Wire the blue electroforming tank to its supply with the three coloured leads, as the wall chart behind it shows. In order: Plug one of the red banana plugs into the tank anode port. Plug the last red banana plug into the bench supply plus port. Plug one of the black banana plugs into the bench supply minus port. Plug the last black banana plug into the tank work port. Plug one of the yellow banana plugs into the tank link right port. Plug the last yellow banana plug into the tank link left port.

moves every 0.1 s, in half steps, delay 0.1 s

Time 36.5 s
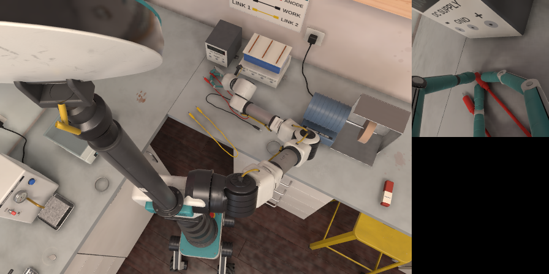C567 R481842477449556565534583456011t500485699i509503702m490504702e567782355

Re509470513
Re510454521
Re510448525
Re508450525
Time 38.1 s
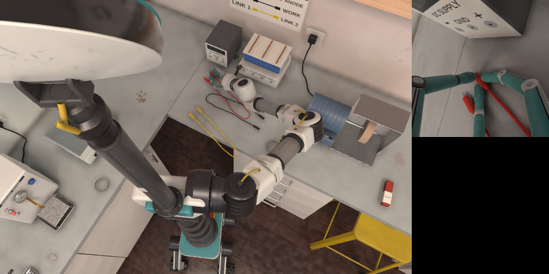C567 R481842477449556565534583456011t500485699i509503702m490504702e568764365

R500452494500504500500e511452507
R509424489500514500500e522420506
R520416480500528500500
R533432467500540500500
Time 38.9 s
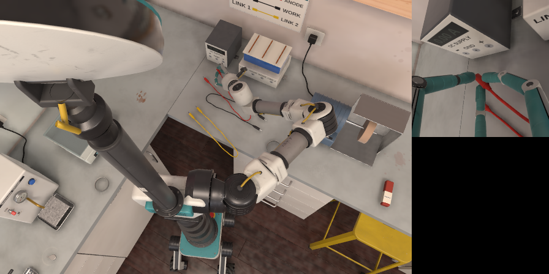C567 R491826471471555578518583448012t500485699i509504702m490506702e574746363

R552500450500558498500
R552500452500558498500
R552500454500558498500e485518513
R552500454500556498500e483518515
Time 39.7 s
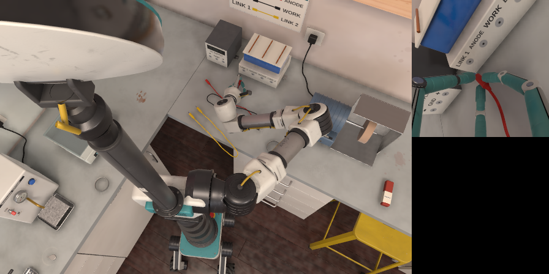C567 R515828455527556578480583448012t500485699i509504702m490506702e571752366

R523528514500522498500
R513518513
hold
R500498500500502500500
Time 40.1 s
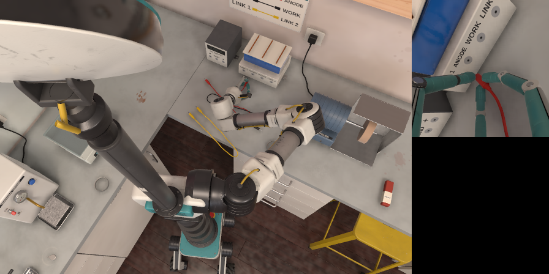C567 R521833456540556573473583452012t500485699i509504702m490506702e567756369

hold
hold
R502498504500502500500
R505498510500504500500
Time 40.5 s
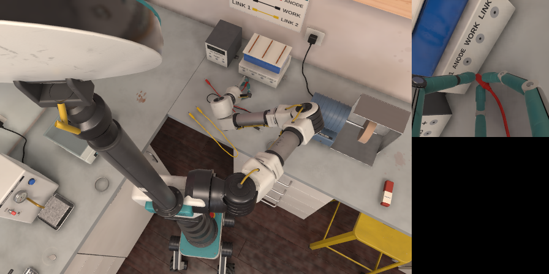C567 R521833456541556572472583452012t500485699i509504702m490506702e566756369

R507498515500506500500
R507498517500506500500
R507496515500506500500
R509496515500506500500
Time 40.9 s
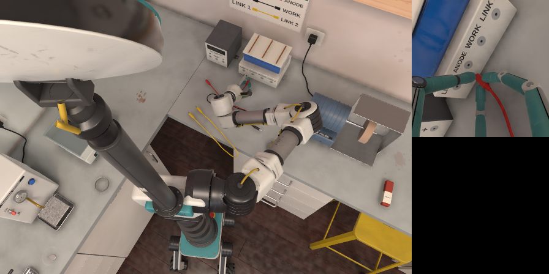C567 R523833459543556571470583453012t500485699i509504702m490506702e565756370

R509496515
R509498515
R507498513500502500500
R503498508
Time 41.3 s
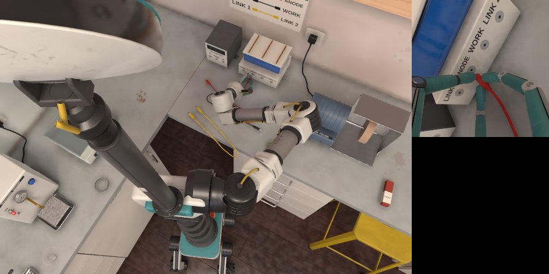C567 R525833461545556570469583453012t500485699i509504702m490507702e565756371

R502496506
R504496506
R504496506
R505496508
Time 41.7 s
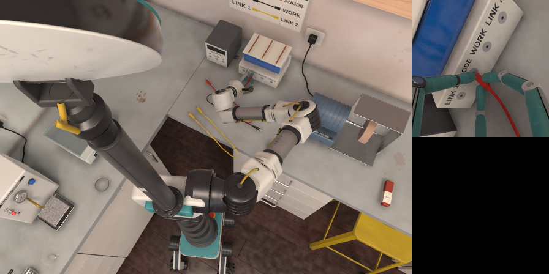C567 R526833463545556569469583453012t500485699i509505702m490507702e564756371

R505494508
R505494510
R507494511
R507496511
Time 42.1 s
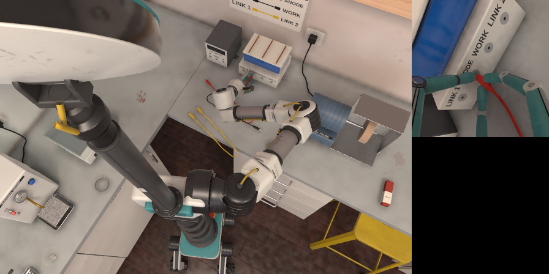C567 R526833464545557569469582453014t500485699i509507703m490509703e564756371

hold
hold
R504498504i497497498m504495498
R502498502i499499499m501498499
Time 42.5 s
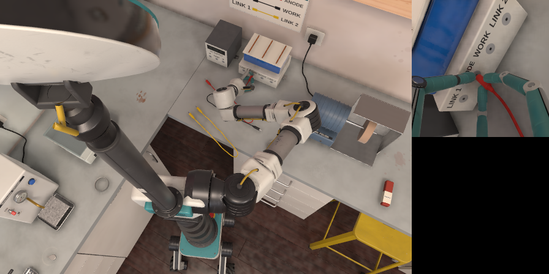C567 R527832465545557569468582453014t500485699i509507703m490509702e564755371

R500498498i500501500m500501500
R495498492502500498500t500498500i500502500m500502500
R491502487506498495500t500497500i501502500m499502500
R489508483513496491500t500497500i502502500m499502500
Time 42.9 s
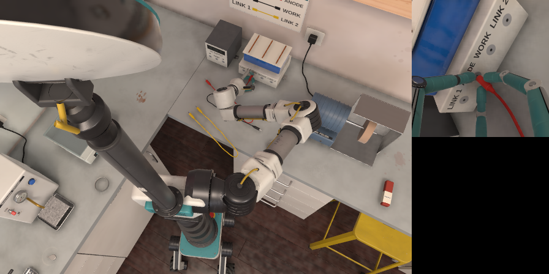C567 R527832465545556569469583454016t500484699i510507702m488509703e565756371

R487512481517494489500t500496500i504503500m496503499
R487514481519492487500t500498500i505503498m496501498e492522499
R487514481519492487500t500501500i503501498m499499498
R487512483519494487500t500503500i500499498m501497498
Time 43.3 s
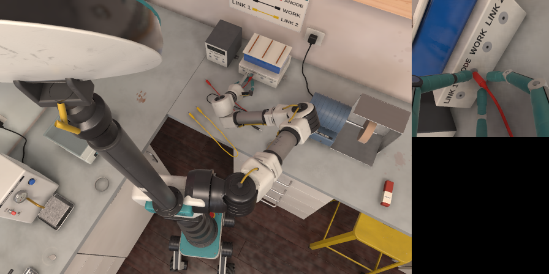C567 R526834463546547575475588460025t500480699i514510702m485511701e563759371

R491508487t500504500
R495502494506498496500
Ri499499500m501499500
hold
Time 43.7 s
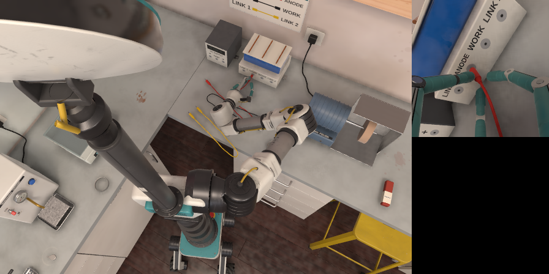C567 R524835461546538580481593467021t500484699i515509700m485509699e562763371

hold
Rt500503500i497498500m502499500
Rt500505500i495497500m504497500
Rt500505500i495497500m504497500
Rt500505500i495497500m504497500
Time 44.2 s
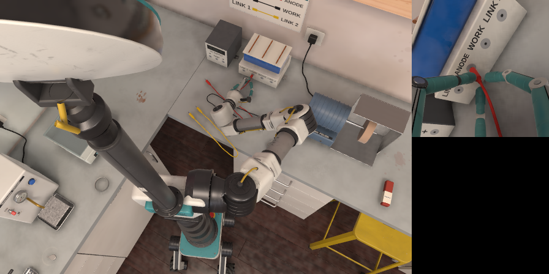C567 R524835461546538580481593467013t500487699i511506700m488507700e562763371

R498498498t500499500i495497500m505498500
Ri495497500m505498500
Rt500502500i498499499m501500500
Rt500510497i490494495m510495495
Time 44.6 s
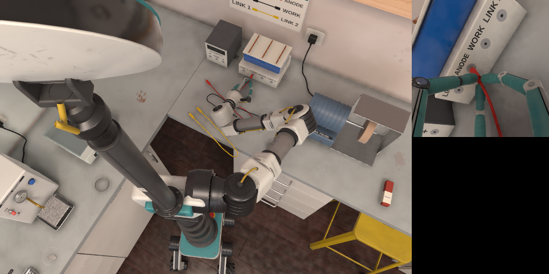C567 R524835461546538580481593467006t500489700i507504700m492504700e562763371

Rt500517494i481489490m519490491
Rt500520492i475486487m525486488
Rm524486488
R498496498
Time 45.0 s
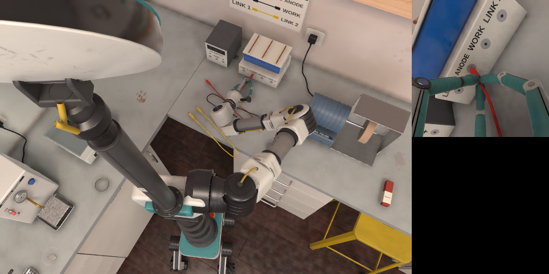C567 R524835461546538580481593468002t500492699i506503699m493504699e562763371

R498494500
R502494502t500517494i478488489m521488490
R504494506t500514495i481490491m518490491
R505494508
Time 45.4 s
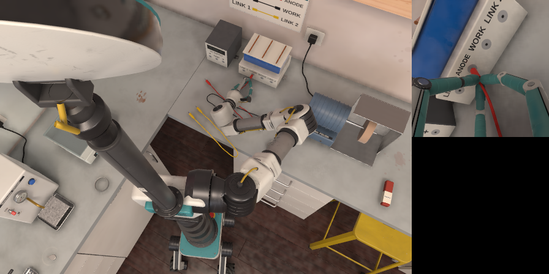C567 R524835461546538580481593467002t500492699i505503699m493504699e562762371

R509496513t500515494i479488490m520488490
R511496515t500517493i477486488m523486488
R513496515i476485487m524485488
R515496517
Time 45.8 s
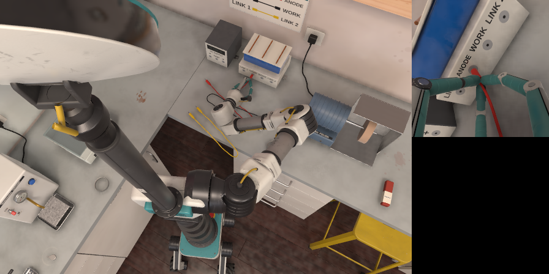C567 R525835462546538580481593467002t500494698i505505699m493505699e562762371

R514496519
R514496519
hold
hold
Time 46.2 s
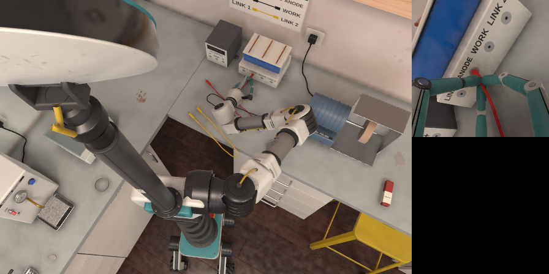C567 R526834463546538580481592467002t500494697i505505699m493506699e563762370

R504498506
R498498500
R494498496
R491496493
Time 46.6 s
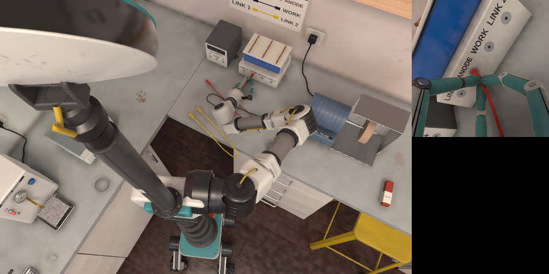C567 R526834463546538580481592467002t500494698i505505699m493505699e563762370

R491496493
Rt500511496i483489492m517489492
Rt500513496i480488491m519488491
Rt500515494i478486489m522487489
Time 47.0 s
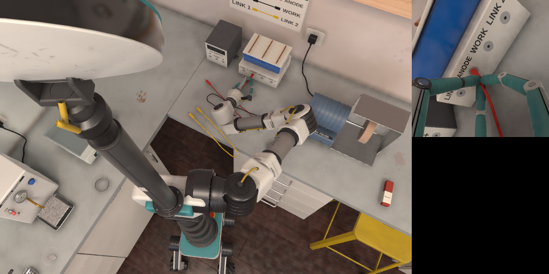C567 R525834462546538580481593467001t500493698i505504699m493505699e562762371

Rt500517493i476485487m524486488
hold
Rt500511496i483490492m517490492
Rt500500499i497498497m504497497
Rt500492501i507503500m494503500
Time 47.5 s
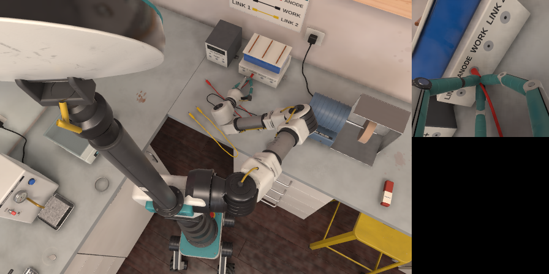C567 R525834462546538580481593467001t500493698i505504699m493504699e562762371

Rt500491502i508504500m493504500
Ri508505501m493504501
R498494498t500498500i503502500m498501500
R496476494496500502500
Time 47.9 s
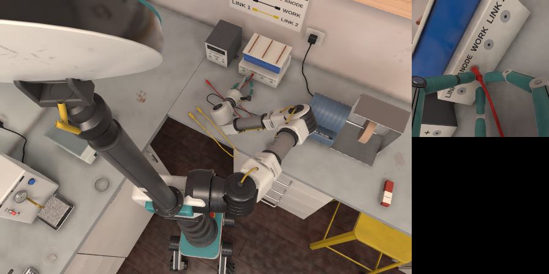C567 R524834462546538580481593467018t500484700i513508700m487508699e562762371

R491454485492498503500t500501500i499499500
R477440468487486507500e540450481
R462444455485472507500
R447462466485454507500e560462453
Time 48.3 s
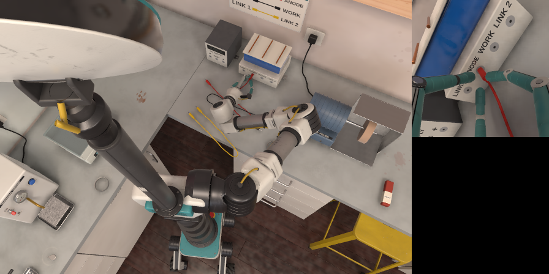C567 R523829460543542580480591463018t500485700i514508700m486508699e565758369

R437482487490442505500e559482445
R429496508492434503500
R426500518494430502500
R426502524494428500500
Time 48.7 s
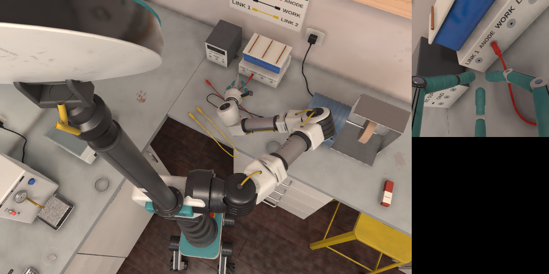C567 R511825456515550585491587451018t500485700i514507700m487508699e575752362

R426504524492428499500
R426504526492428499500
R426508526492428499500
R430520526494436500500
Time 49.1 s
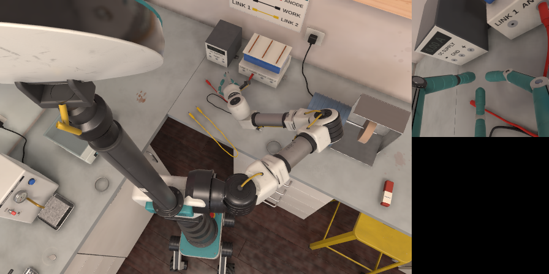C567 R495826461478554582514584448018t500485700i513507700m487508699e579747358

R438534523496446500500
R453542516498462500500
R469540510498476500500
R482524503
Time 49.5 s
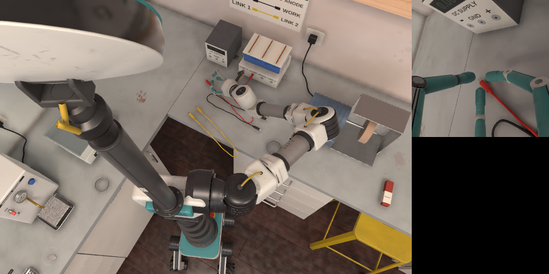C567 R482832464453556568532583454018t500485700i514507700m487508699e576750361

R492508501500496500500
hold
R498498498
hold
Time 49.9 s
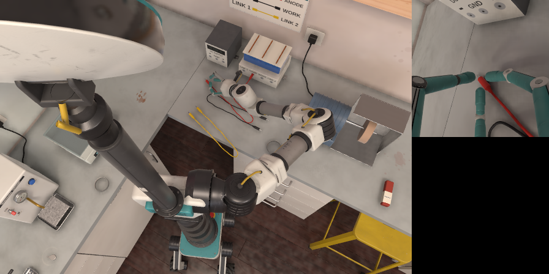C567 R480835465449556565534583455018t500485700i513507700m487508699e575753362

R496500498
R486508501
R474518502
R472526504
R476526504
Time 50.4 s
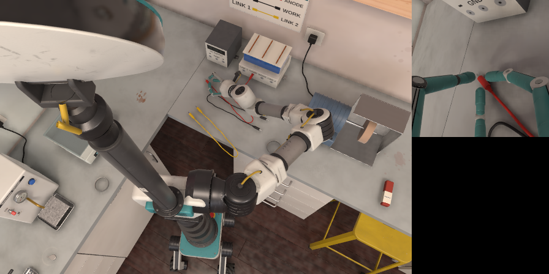C567 R479836465449556565534583455018t500485700i513507700m487508699e573755363

R486522503
R490514501502502498500
R494508500
Ri500501500
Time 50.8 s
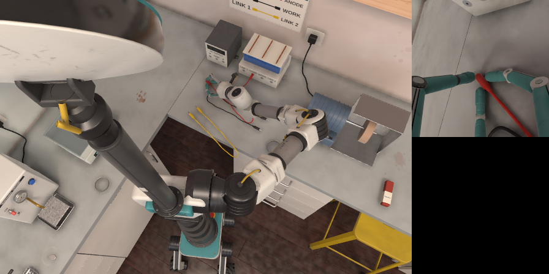C567 R475841466450556565534583455018t500485700i513507699m487507699e571759364

Rm500501501
hold
Ri500502500m499502501
Ri491497500m509496500
Ri489497502m511497502
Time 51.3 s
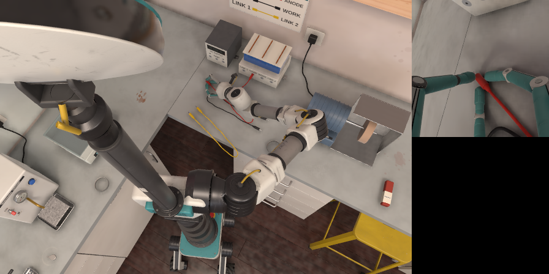C567 R475842466450556566534583455016t500485700i513506699m487506699e570760364

R498500498i490498502m510498502
Ri486499500m515498499
Ri481499495m519498494
R498500500i480500493m518501494
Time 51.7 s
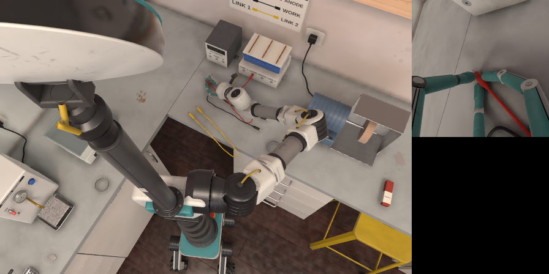C567 R475842466450556566534583456011t500485700i510503704m490503704e570760364

hold
hold
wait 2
R498478498
R498454498500504500500
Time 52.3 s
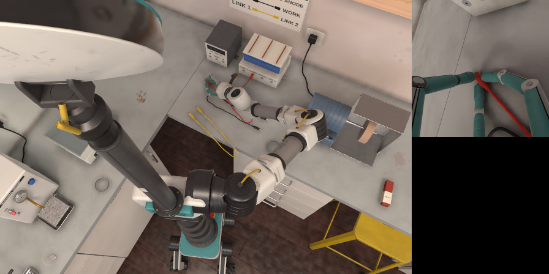C567 R475842466450556566534583456011t500485700i509503703m490503703e570760364

R498426502500516500500
R498418502500530500500
R498434506500542500500
R502460506498550498500
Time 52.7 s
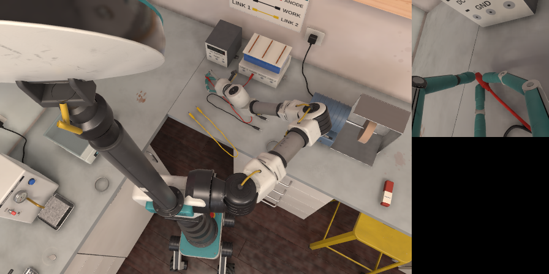C567 R476831467456556570530583453012t500485700i509505703m490505703e571749367

R503482508498554498500
R503494510500556498500
R503498510500556498500
R503500512500556498500
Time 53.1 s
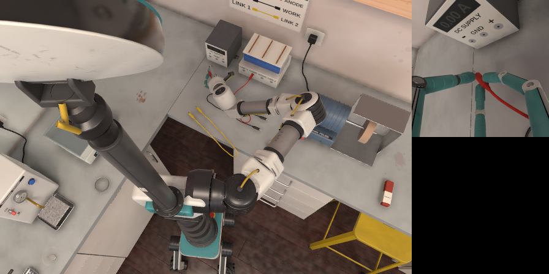C567 R478827469480556580513583445012t500485700i509505703m490505703e564745374

R503500512500556498500
R501500514500558500500e420520546
R501500514500558500500
R503502516500556498500
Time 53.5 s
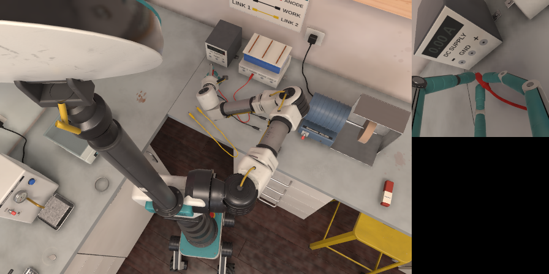C567 R481827472508557582494582444012t500485700i509505703m490506703e551748382

R506512523500552498500
R510518529502544498500
R514526529500532500500
R514524527500522500500
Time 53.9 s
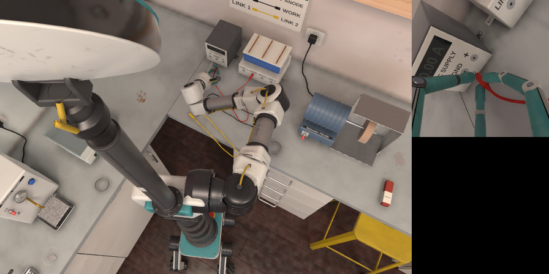C567 R484829476534556575477583449012t500485700i509505703m490506703e536753388

R509516517
hold
R500500500
hold
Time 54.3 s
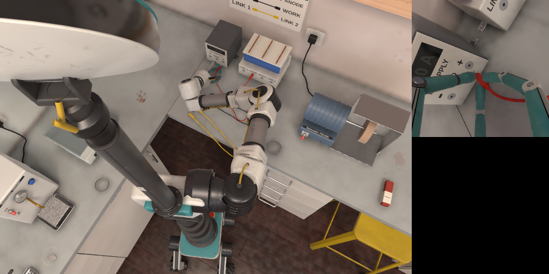C567 R487833480541557571472582451012t500485700i509505703m490506703e531757389

hold
hold
hold
hold
R502496504
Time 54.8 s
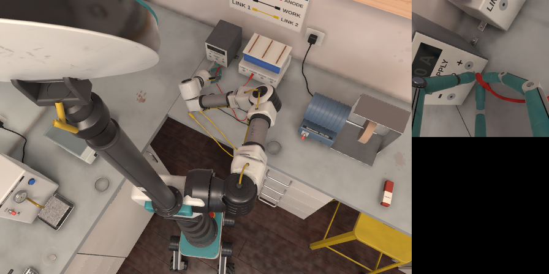C567 R487833480541557572472582451012t500485700i509505703m490506703e532757389

R505496510500502500500
R507496517500504500500
R507496517
R505496512
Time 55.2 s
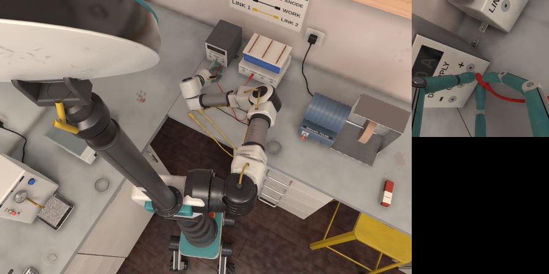C567 R488833481542557571471582451012t500485700i509505703m490506703e531757389

R503496508
R504496506
R504496506
R504496506
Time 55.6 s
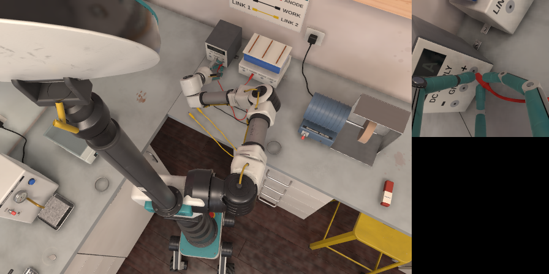C567 R489832484542557571471582451012t500485700i509505703m490506703e531757389

R503496508
R505496508502500498500
R505496508
R507496509
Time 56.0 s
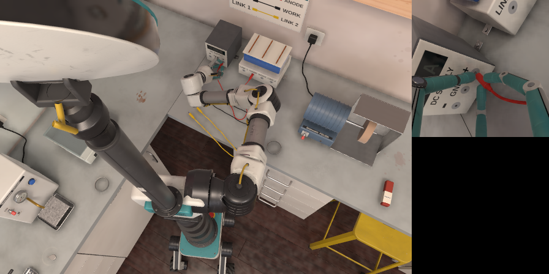C567 R490832485542557571471582451013t500485700i509507703m490507703e531757389

R507496511
hold
hold
hold
